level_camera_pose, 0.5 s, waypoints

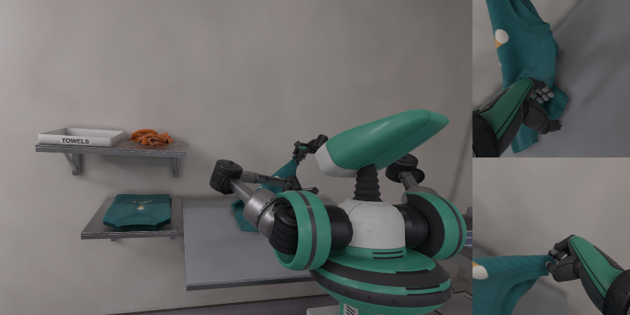R 346 247 1349, -10 89 45, -20 -46 86, 0, tips 18 47 121, 22 61 125, 4 57 124, -13 54 122, -27 56 110. L 267 479 1111, 0 100 -1, 6 -1 -100, 51, tips 15 -14 125, 21 -80 125, 4 -81 126, -12 -82 122, -27 -83 109. Base. Camera 1354, 2 19 98, 100 -9 0
R586562587490589545480454586000t500500500i500500500m500500500r500500500l500500500 L567620528500600499506499400051t500500500i500500500m500500500r500500500l500500500 B500500500

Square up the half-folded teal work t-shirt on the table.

Rt502521488i498482494m500493497 L567626536500600499506499400052t500501500r500501500
